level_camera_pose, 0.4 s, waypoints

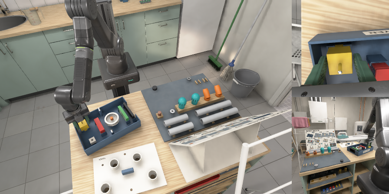R -366 753 499, 0 100 0, 84 0 54, 47. Base. Camera 800, -4 74 67, 100 5 0
R409688375500600500584500554047 B500500500

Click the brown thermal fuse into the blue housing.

R413673376500600500584500554047
